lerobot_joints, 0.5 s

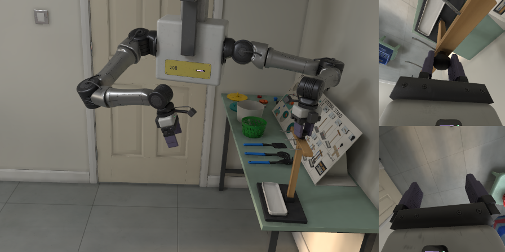R joints 65 20 -73 104 -103 85 -16, 454 29 263, -8 32 -94, 99 9 -5, 94. L joints 17 85 -16 113 -95 93 -124, 392 501 325, 1 0 -100, -52 85 0, 32. Torso joints 437. Base. Camera 1767 297 932, -90 -15 -42, -19 98 6
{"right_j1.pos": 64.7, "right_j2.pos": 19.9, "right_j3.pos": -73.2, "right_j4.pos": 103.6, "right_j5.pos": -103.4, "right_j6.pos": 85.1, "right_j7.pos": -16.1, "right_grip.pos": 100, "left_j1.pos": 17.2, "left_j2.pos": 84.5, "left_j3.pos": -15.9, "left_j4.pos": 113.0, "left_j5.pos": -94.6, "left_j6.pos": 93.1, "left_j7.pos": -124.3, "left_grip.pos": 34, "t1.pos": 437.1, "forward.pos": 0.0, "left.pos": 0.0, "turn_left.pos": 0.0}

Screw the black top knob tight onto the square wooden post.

{"right_j1.pos": 64.7, "right_j2.pos": 19.9, "right_j3.pos": -73.2, "right_j4.pos": 103.7, "right_j5.pos": -103.3, "right_j6.pos": 85.1, "right_j7.pos": -16.1, "right_grip.pos": 100, "left_j1.pos": 17.4, "left_j2.pos": 83.7, "left_j3.pos": -15.7, "left_j4.pos": 112.8, "left_j5.pos": -95.1, "left_j6.pos": 94.5, "left_j7.pos": -158.9, "left_grip.pos": 26, "t1.pos": 437.0, "forward.pos": 0.0, "left.pos": 0.0, "turn_left.pos": 0.0}
